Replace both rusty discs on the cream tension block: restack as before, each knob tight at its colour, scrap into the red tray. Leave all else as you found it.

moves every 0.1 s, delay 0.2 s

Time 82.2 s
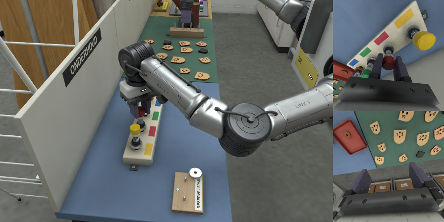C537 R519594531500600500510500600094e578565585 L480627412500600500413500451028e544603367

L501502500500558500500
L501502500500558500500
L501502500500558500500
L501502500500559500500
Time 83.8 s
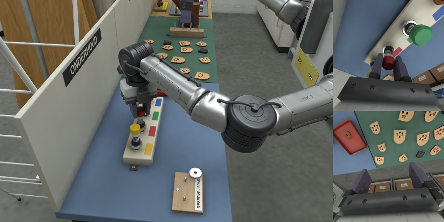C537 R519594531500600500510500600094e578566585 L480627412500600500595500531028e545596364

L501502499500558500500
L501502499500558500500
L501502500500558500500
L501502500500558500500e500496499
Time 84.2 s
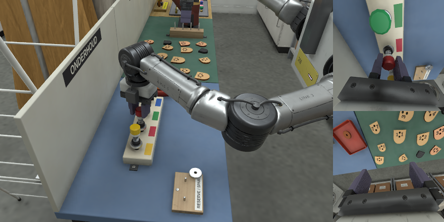C537 R519594531500600500510500600094e578566585 L480627412500600500587500450028e545595364

L501502500500558500500
L501502499500559500500
L501501500500559500500
L501501500500555500500
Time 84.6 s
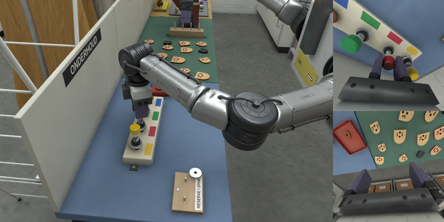C537 R519594531500600500510500600094e578566585 L480627412500600500522500402028e545594364

L501501500500535500500
L501501500500513500500
hold
hold
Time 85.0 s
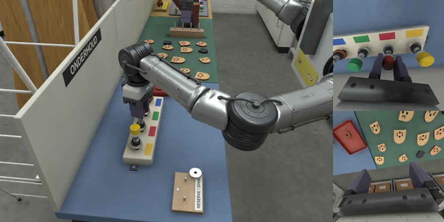C537 R519594531500600500510500600094e578566585 L480627412500600500461500408028e545594364

L501501500500500500510
hold
hold
hold
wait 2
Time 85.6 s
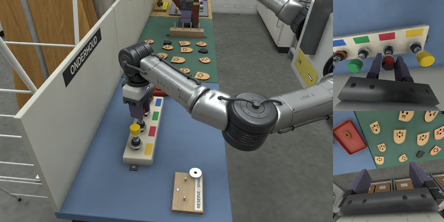C537 R519594531500600500510500600094e578566585 L480627412500600500460500408038e545594364

L499500500500496500500
L500500500500477500500e501498499
L500500500500456500500
L500500500500445500500
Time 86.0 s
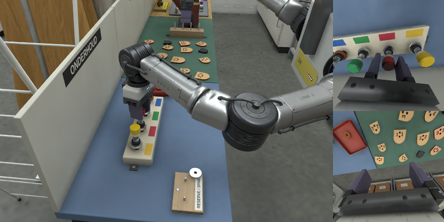C537 R519594531500600500510500600094e578566585 L480627412500600500465500406038e545594364

L500501500500442500500e500502500
L500500500500442500500
L500500500500442500500
L500501500500442500500e499499500
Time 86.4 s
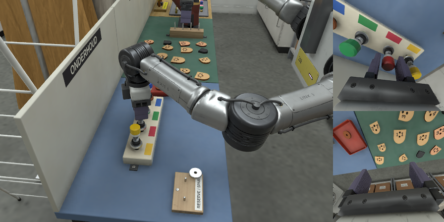C537 R519594531500600500510500600094e578565585 L480627412500600500532500405038e545594364

Re500500499 L500500500500442500500
L500499499500442500500
L500498500500442500500
L500501501500443499500
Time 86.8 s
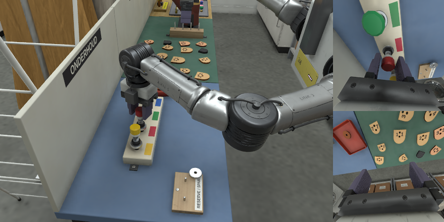C537 R519595531500600500510500600094e578566585 L480628412500600500592500460038e545594364

L500500501500442500500
L500501500500442500500
L500501500500442500500
L500500500500442500500
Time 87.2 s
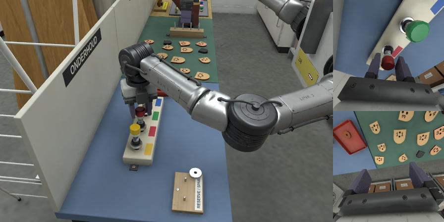C537 R519594531500600500510500600094e578565585 L480627412500600500591500541038e545595364

L500499500500442500500e499500501
L500500500500442500500
L500500499500443500500
L500500499500442500500
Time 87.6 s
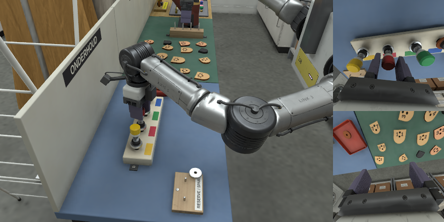C537 R519594531500600500510500600094e578565585 L480627412500600500530500595038e545597364

L500500500500442500500e499500501
L500500501500442500500
L500500500500442500500
L500500500500442500500
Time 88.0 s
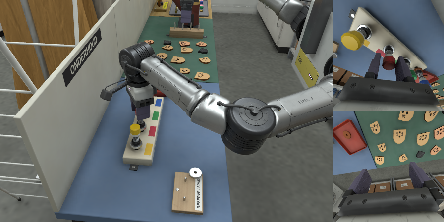C537 R519594531500600500510500600094e578565585 L480627412500600500450500587038e545598365

L500500500500442500500
L500500500500442500500e501503500
L500501500500444500500
L500500500500451500500
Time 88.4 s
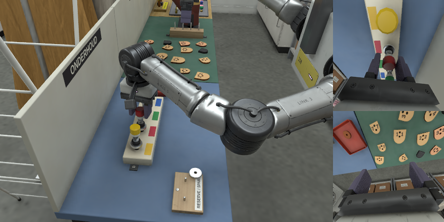C537 R519594531500600500510500600094e578565585 L480627412500600500402500521038e544599365

L500500500500458500500
L500500500500463500500e500507502
L500500500500476500500e500510503
hold
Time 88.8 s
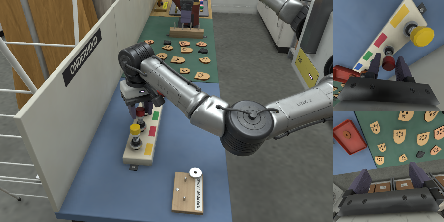C537 R519594531500600500510500600094e578565585 L480627412500600500416500445038e544602366

hold
hold
L500500500500500500462
hold
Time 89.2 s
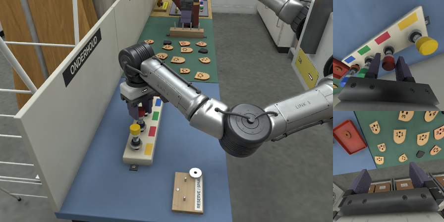C537 R519594531500600500510500600094e578565585 L480627412500600500425500434038e544603367

hold
hold
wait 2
L501500500500503500500
L501500500500521500500
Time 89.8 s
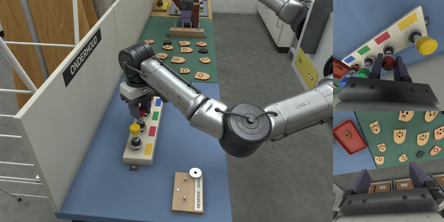C537 R519594531500600500510500600094e578565585 L480627412500600500425500433029e544603367

L501500500500543500500
L501500501500555500500e500490497
L501500501500558500500e501486495
L501500500500558500500
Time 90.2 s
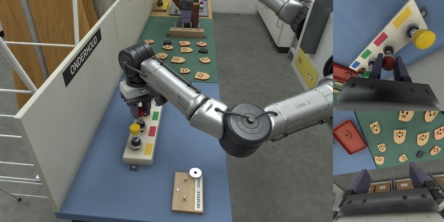C537 R519594531500600500510500600094e578565585 L480627412500600500405500468028e544602366

L501500500500558500500
L501500500500559500500e501496498
L501500501500559500500
L502500500500559500500
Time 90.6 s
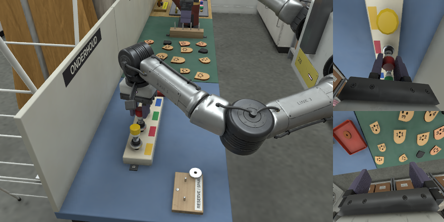C537 R519594531500600500510500600094e578565585 L480627412500600500408500539028e544599365

L502500500500558500500
L502500500500558500500e500494498
L502500500500559500500
L502500500500559500500
